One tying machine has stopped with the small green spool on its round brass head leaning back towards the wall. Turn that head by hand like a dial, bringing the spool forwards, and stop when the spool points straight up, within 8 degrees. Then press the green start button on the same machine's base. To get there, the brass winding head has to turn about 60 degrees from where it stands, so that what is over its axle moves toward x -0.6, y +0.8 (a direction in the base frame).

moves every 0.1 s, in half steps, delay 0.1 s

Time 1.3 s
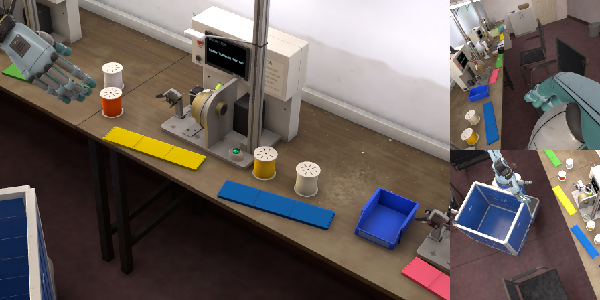C538 R423720598561567542549510413114t518487647i525624648m505625649r485625645l467623622e276673653

hold
Rm500498500
Ri497500500m500477498r500488501l500497501
Ri495500500m500448482r500451492l502474508
Ri494500499m502435454r502430465l507437495
Rm503452449r503439437l509428462
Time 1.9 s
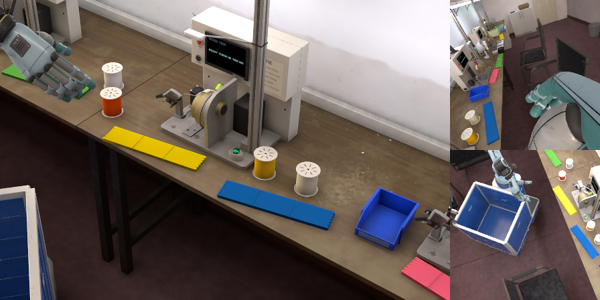C538 R423720598561567542549510413100t518487647i521623648m504586640r485593643l468608628e276673653

Rm502479463r503471444l505453445
Ri499504499m501495485r501494468l502486454
Rm500498492l500500480
Ri499500500m500500494r500500497l501500495
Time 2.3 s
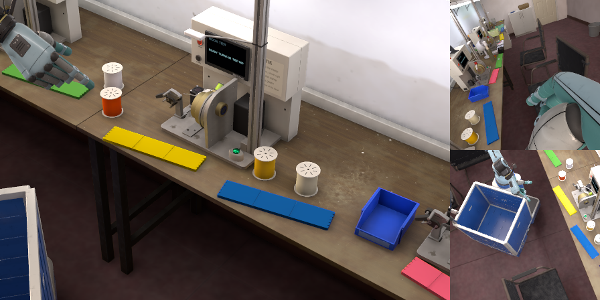C538 R423720598561567542549510413082t518487647i518621649m507552594r488548580l474546575e276673653

R506506507494496501500t500503501i500494501l501500498
R513514522486488501500t500507501i500492501
R523526542474476501500t500507501
R535540562462464504500t500506500i500497500
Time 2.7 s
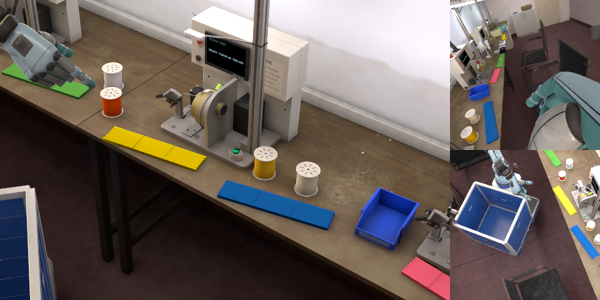C538 R423720599560568542551508414077t518490648i518617649m507552589r488548579l475546572e276672652

R545550580452454504500t500504500
R553560595444448506500t500503501i500496501l500500499
R557564605440442504500t500510501i500489501m500500497r500500498l500500497
R557568609436440505500t500502500i500499500m500500499r501500500l500500499
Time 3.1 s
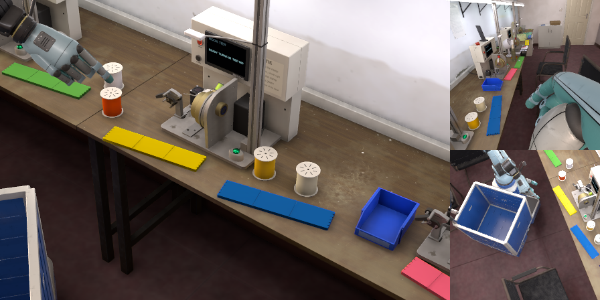C538 R430729611548580535570488430067t518497649i518612650m507552589r488548578l475546571e278672648

R558570610435438503500t500508500i500495500m500500498r500500499l501500499
R558572612435438503500t500496499i500507499m500500502r500500501l501500501
R559572614436438505500
R559572614436438505500r500500501l500500501
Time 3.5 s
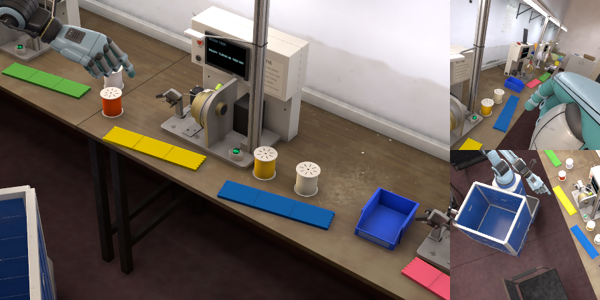C538 R439740627537591518589472464061t518502649i518610650m507552587r488548578l475546570e284672641

R557572617436438505500
R557572617435438503500t500499500
R555574617435438503500
R555576617436438505500
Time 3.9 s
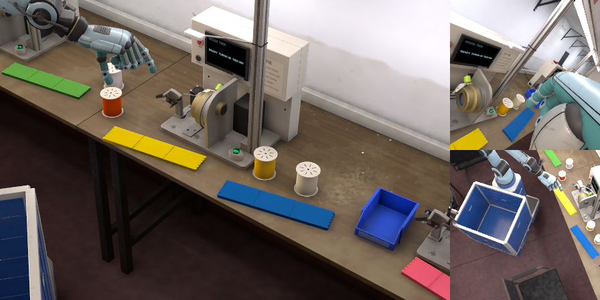C538 R447752643531595496595469505067t518498648i518614649m507552589r488548578l475546571e296671638

R555576617436438505500
R555576617436438505500
R553578616436438505500
R552580614436440505500
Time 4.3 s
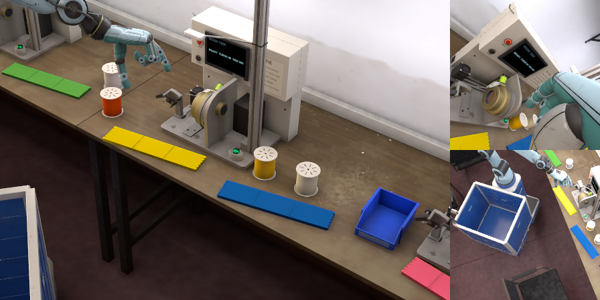C538 R456763660533590473588481545067t518498648i518614649m507552589r488548578l475546571e311673639

R549578608440442504500
R548572600444446504500
R538560582452454504500
R530546565464464502500
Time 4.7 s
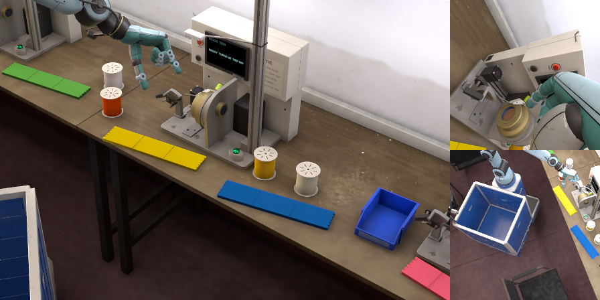C538 R464774676542580456570503572067t518498648i518614649m507552589r488548578l475546571e327677645

R519530543476474501500
hold
hold
R502502502
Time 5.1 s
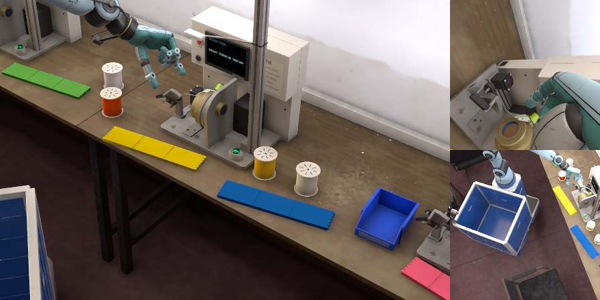C538 R467778682547574451560514579067t518498648i518614649m507552589r488548578l475546571e335679650

R500502500500500500500
hold
R500500500
hold
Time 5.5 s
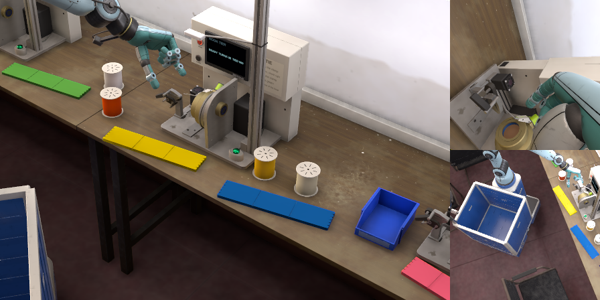C538 R467779682548573451559514579067t518498648i518614649m507552589r488548578l475546571e335679650

R506504499
R515514495500500502500
R529528492503500504500
R543540489505502503500
R552552487505502505500
